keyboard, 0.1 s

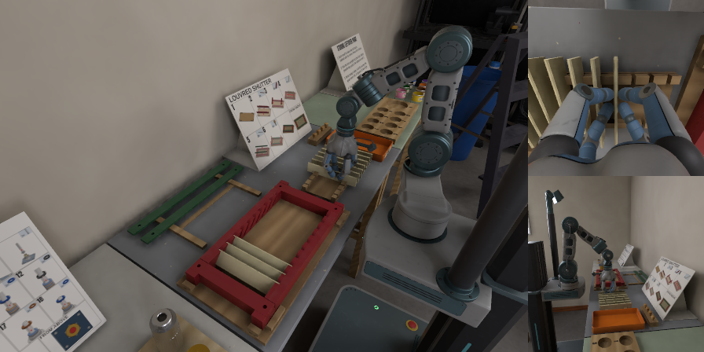R 269 650 916, 0 100 0, -98 0 -22, 18, tips 0 -18 158, 19 0 157, 0 19 158, -19 0 157. Base. Camera 696, 0 59 81, 100 -1 0

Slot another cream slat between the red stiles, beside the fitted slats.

> x8 thumb 0 3 0 index -2 0 0 middle 0 -3 0 ring 2 0 0
